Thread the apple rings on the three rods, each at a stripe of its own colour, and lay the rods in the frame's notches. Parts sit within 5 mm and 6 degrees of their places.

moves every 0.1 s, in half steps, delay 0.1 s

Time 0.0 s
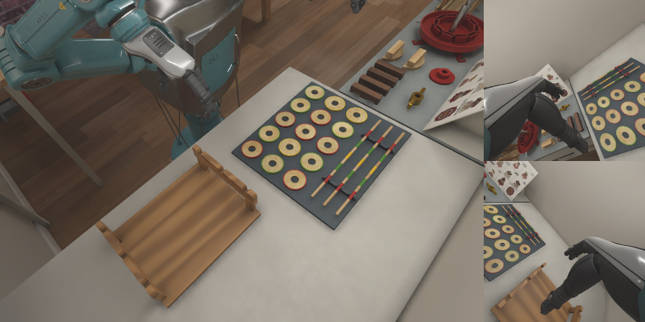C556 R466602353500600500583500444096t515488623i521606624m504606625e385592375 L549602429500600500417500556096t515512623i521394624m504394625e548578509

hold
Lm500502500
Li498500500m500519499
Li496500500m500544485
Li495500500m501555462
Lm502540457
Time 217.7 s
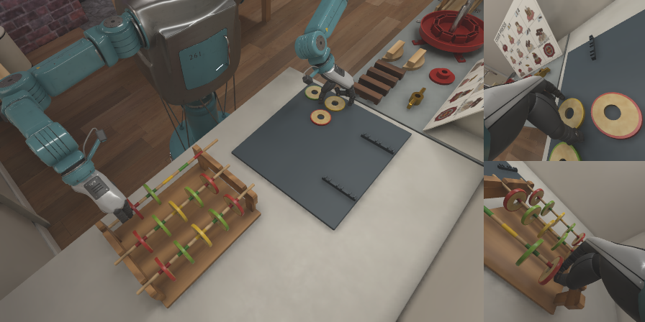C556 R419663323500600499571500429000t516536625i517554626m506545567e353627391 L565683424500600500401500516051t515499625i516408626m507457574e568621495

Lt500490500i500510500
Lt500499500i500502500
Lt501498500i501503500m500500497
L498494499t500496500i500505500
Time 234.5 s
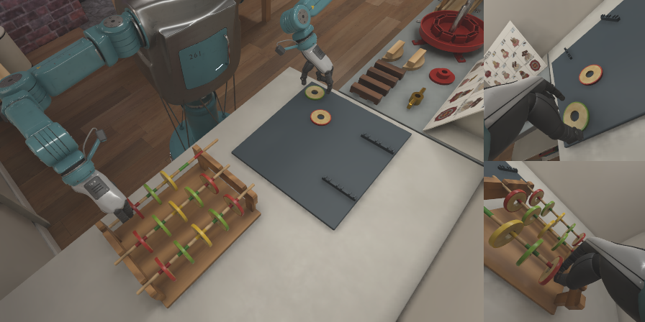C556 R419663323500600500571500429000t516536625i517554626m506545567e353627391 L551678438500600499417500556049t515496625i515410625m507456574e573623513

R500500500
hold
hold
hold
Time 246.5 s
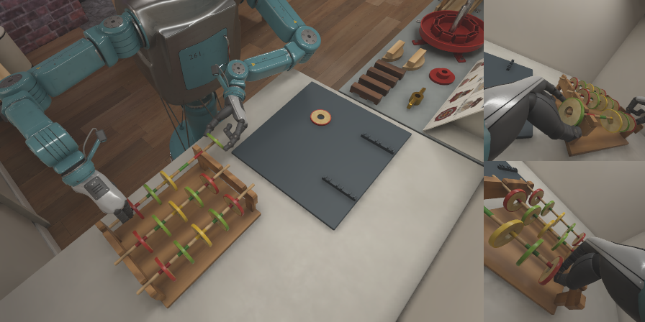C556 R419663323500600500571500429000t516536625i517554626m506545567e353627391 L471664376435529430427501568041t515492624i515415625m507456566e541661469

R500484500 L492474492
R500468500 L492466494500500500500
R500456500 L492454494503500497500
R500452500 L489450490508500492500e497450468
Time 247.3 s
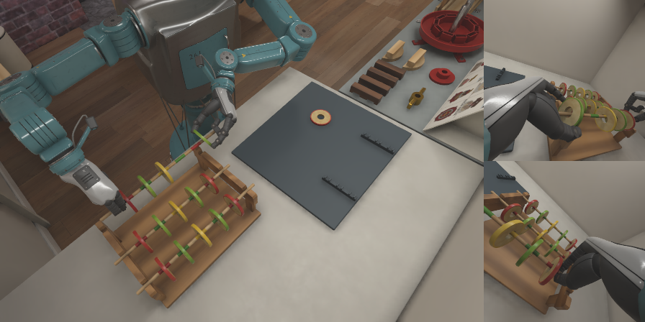C556 R419652323500600500571500429000t516536625i517554626m506545567e355625389 L465652369438539433427501568041t515492624i515415625m507456566e535648459

R500520500 L452518454506500492500e439480467
R500536500 L465534467506500492500
R500546500 L479546480508500492500
R500548500 L485548487510500489500
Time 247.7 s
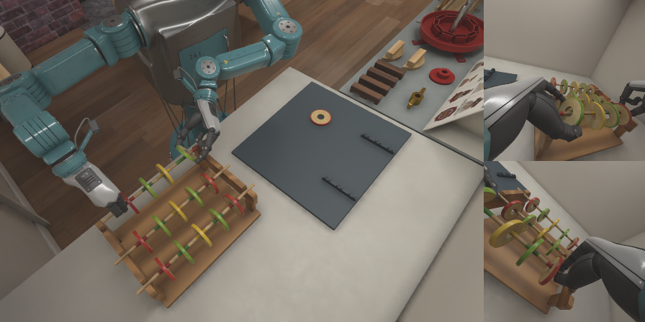C556 R419656323500600500571500429000t516536625i517554626m506545567e354626390 L455655360441548436427502569041t516492624i515415625m507456566e523641452

R500534500 L488536493515500484500
R500516500 L490518494518500481500
L497506497513500487500t499495500
Le493486496
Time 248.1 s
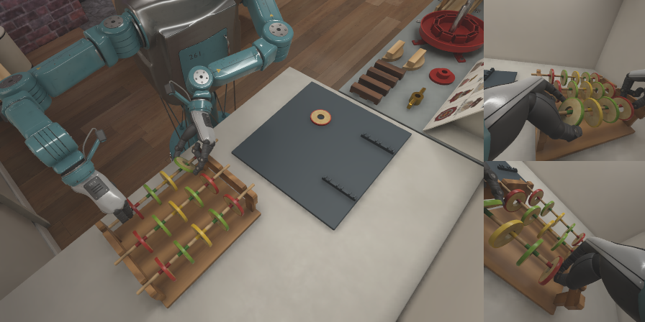C556 R419663323500600500571500429000t516536625i517554626m506545567e353627391 L453663358446560441428503569041t516492624i515415625m507456566e516640449

hold
L500500500
hold
hold
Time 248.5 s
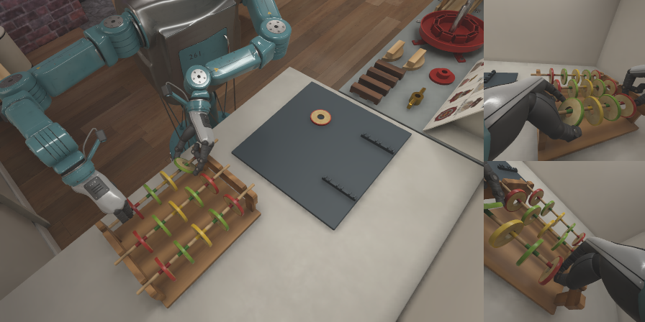C556 R419663323500600500571500429000t516536625i517554626m506545567e353627391 L453663358448563443428503569041t515491624i515415625m507456566e515639449

hold
hold
hold
hold
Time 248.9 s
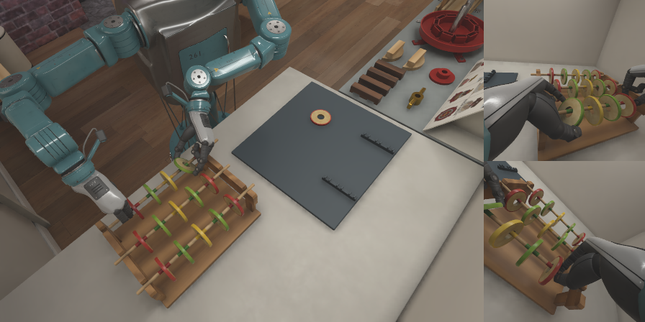C556 R419663323500600500571500429000t516536625i517554626m506545567e353627391 L453664358447563443428503569041t515491624i515415625m507456566e515639449

hold
Lt500496500i500504500
Lt500498500i500501500
Lt500501500i500499500
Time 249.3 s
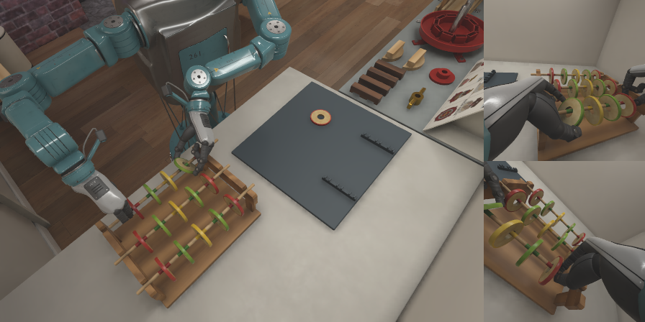C556 R419663323500600500571500429000t516536625i517554626m506545567e353627391 L453664358447563443428503569041t515492624i515415625m507456566e515639449

Li500499500
Lt500502500i500498500
Lt500503500i500498500
Lt500504500i500497500
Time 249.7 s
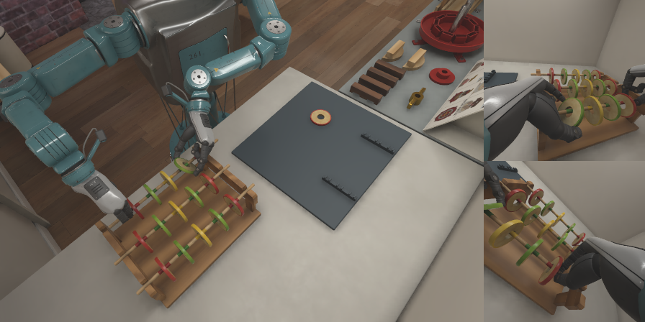C556 R419663323500600500571500429000t516536625i517554626m506545567e353627391 L453664358447563443428503569043t515493624i515413625m507456566e515639449

Lt500503500
Lt500501500
hold
hold
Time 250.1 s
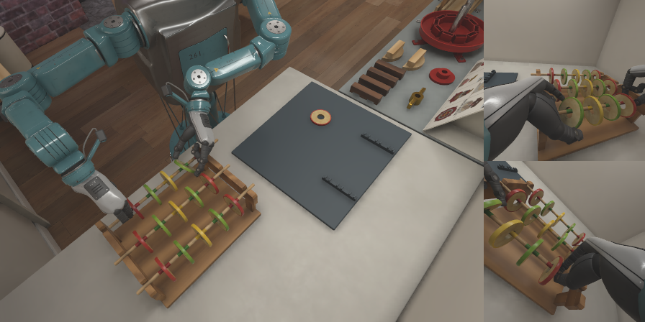C556 R419663323500600500571500429000t516536625i517554626m506545567e353627391 L453664358447563443428503569048t515496624i515411625m507456566e515639449

hold
L500498502
L506482507501498498500
R500500502 L515464513505498497500
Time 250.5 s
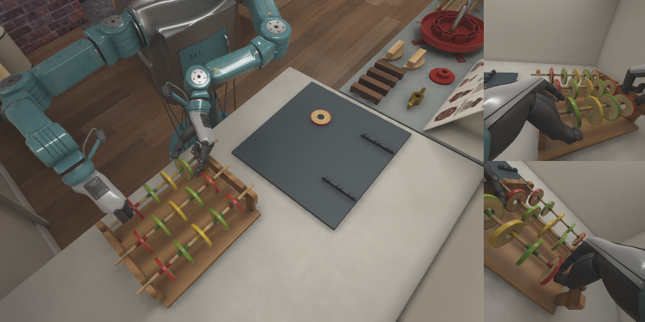C556 R419663323500600500571500429000t516536625i517554626m506545567e353627391 L453663358447563443428503569048t515496624i515411625m507456566e516639449

R509498510 L530448524509498494500i500499500m500500502e532440505
R519500520500502500500 L551442533512498491500m500501505e545422510
R529500528 L571452541518496488500m500500506e556416520
R532500529 L585470546521496485500m500500505e562430528
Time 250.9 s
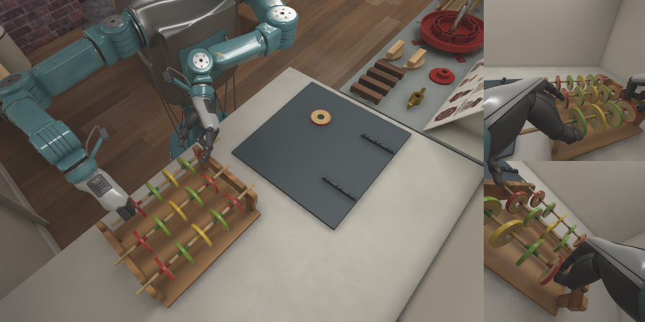C556 R421663325500600500570500429000t516536625i517554626m506545567e353627391 L459654362452568445427502568048t515496624i515410625m507456568e522628450

R529500528 L593480546521496483500e561448533
R524498523 L594486548521496485500e560466535
R516500517 L591502546521496485500t500501500m500500501e555488534
R510500508 L591518544521496485500e553500535
